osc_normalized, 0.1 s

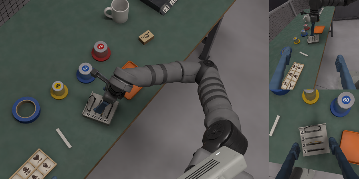R 516 -282 913, 33 5 -94, 17 -99 0, 83. L 379 109 1105, 27 -84 -47, -92 -9 -37, 124. Camera 110 293 2447, 19 -40 -90, -86 -50 4

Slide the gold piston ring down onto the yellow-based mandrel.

[0.002, 0.000, -0.003, 0.000, 0.000, 0.000, -0.33, 0.000, 0.000, 0.000, 0.000, 0.000, 0.000, -1.00]
